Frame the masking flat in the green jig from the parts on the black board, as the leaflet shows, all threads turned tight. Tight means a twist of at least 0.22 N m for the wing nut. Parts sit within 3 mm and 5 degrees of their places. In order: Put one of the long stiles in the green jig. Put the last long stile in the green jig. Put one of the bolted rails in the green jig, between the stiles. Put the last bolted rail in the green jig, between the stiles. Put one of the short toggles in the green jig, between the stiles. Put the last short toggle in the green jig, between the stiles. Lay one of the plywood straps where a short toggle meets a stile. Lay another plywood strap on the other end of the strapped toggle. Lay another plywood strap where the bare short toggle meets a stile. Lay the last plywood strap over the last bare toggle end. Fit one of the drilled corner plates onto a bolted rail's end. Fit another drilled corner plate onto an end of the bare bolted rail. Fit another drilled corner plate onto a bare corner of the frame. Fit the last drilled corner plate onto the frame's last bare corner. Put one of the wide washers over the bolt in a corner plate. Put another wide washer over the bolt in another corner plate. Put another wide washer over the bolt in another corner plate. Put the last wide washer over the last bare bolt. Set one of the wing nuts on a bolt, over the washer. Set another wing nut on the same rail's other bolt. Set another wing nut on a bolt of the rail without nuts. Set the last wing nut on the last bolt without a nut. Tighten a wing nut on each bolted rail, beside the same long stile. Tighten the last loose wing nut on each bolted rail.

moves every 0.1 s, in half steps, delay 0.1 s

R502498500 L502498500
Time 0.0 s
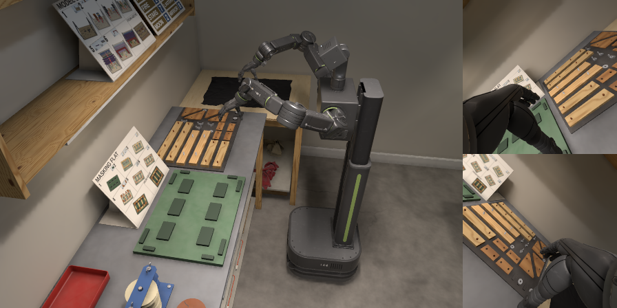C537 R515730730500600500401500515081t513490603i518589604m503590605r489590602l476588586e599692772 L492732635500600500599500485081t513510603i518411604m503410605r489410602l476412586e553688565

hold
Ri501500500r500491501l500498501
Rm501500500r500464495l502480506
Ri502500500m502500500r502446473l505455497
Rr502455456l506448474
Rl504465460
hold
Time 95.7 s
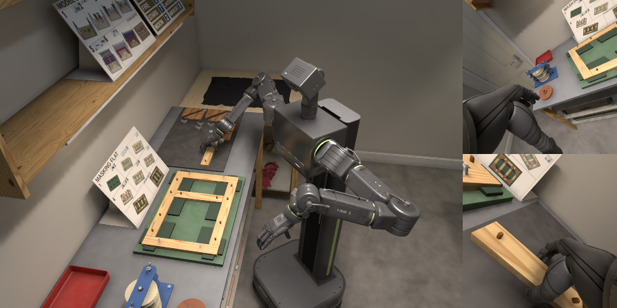C537 R459804663500600500402501519053t512506604i520572605m505572605r492534555l482533550e534715690 L527738452500600500597500522081t513510603i518411604m503410605r489410602l476412586e623712450

Rt500506500i500495500m500495500
hold
Ri500495500m500495500
Rt500504500i500495500m500495500
Rt500504500i500495500m500495500
Rt500499500i500498500m500499500
Rt501513498i499495499m500495498r500500499l500500499
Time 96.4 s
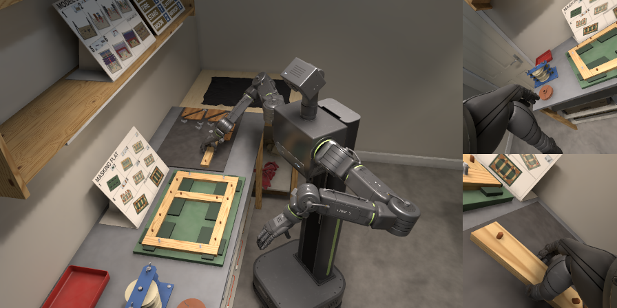C537 R459804663500600500402501519042t512511604i520565606m505565606r492534555l482533550e534715690 L527738452500600500597500522081t513510603i518411604m503410605r489410602l476412586e623712450

Rt502526495i498489498m500489497r500500498l500500498
Rt503536489i498484496m499484495l501500498
Rt503534489r500500497l501500498
Rt503534489i499481496m499482495l501501498
Rr500500498
Rr500500498l500500498
Rt503534488r500500498l500500498
hold
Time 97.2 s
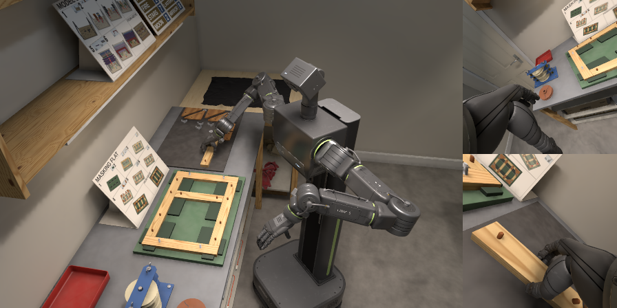C537 R459804663501600500402501519038t513514605i520564605m505564605r492534551l482534546e534715690 L527738452500600500597500522081t513510603i518411604m503410605r489410602l476412586e623712450

Rm500483494r500500498l500500498
hold
hold
Rr500501499l501498502
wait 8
R502480500
R502458500
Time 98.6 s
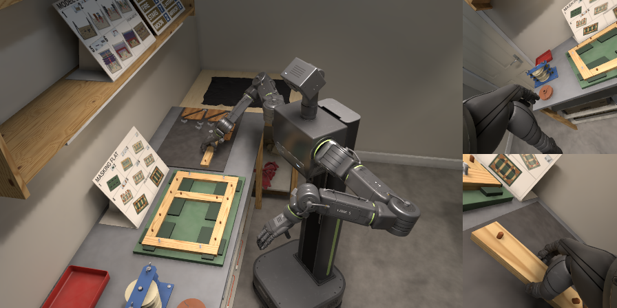C537 R459803663500600500402501520038t513514604i520564605m505565605r492535548l483532546e534715690 L527738452500600500597500522081t513510603i518411604m503410605r489410602l476412586e623712450

R502424498
R499400490500496500500
R488396459500486500500
R474412426500474500500e484478498
R463442395500462500500
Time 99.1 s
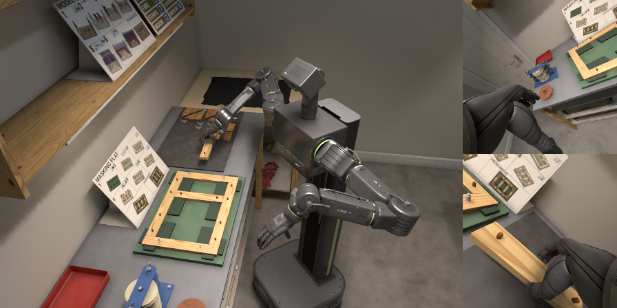C537 R458787659500600500401500516038t512514604i521564605m505565605r492535548l483532546e538708690 L527738452500600500597500522081t513510603i518411604m503410605r489410602l476412586e623712450

R458468378500456500500
R455488370500452500500
R454496366500452500500
R454498366498450502500
R454498364498450502500
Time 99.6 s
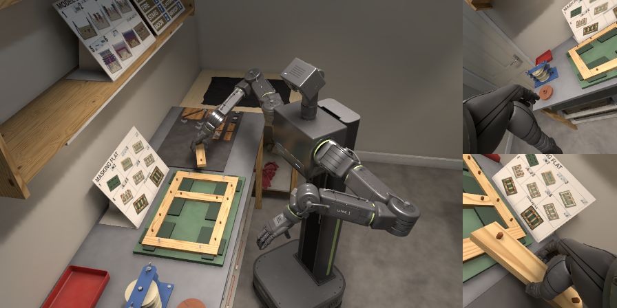C537 R449782634501600501401501485038t512514604i521564605m505565605r492535548l483532546e523709688 L527738452500600500597500522081t513510603i518411604m503410605r489410602l476412586e623712450

R454498364498450502500
R456498364500452500500
R464498363500452500500
R474496362498450500500
R486496361498450500500
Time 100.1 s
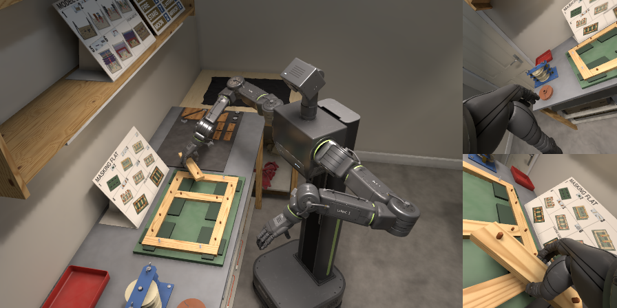C537 R440782606501600501412501452038t512514604i521564605m505565605r492535548l483532546e501714679 L527738452500600500597500522081t513510603i518411604m503410605r489410602l476412586e623712450

R498496360498450502500e414516428
R508498359498452502500
R514498358498452502500
R518498358500452500500
R518498358500452500500
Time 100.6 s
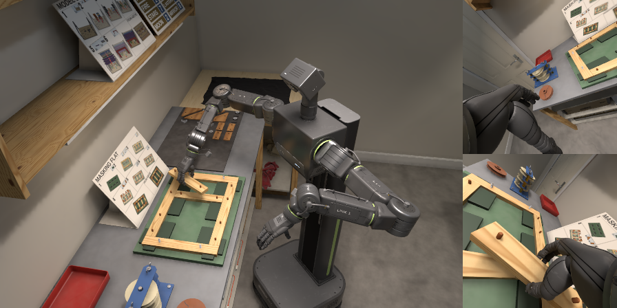C537 R439782577500600500434501425038t512514604i521564605m505565605r492535548l483532546e483718664 L527738452500600500597500522081t513510603i518411604m503410605r489410602l476412586e623712450

R520496359498452500500
R520496359498452500500e440504387
R520500359498452500500
R518506363498452502500
R515530388498460502500
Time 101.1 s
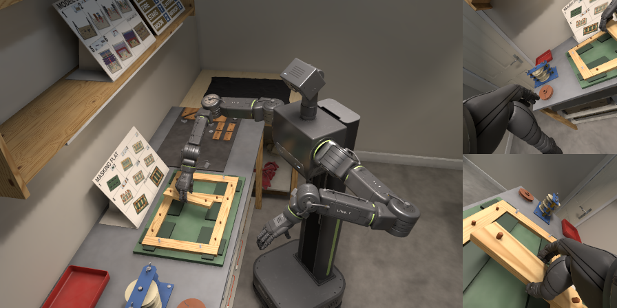C537 R443782548501600501464501407038t512514604i521564605m505565605r492535548l483532546e470720642 L527738452500600500597500522081t513510603i518411604m503410605r489410602l476412586e623713450

R512552418498470502500
R507560453
R504554480
R502534496
hold
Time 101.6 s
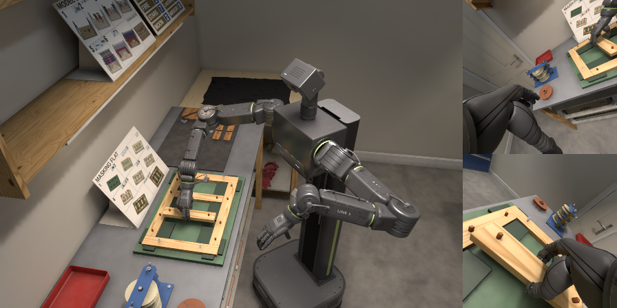C537 R444792534500600501480501402038t512514604i521564605m505565605r492535548l483532546e466725626 L527739452500600500597500522081t513510603i518411604m503410605r489410602l476412586e623713451

hold
hold
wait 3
R502498504
R503498506
hold
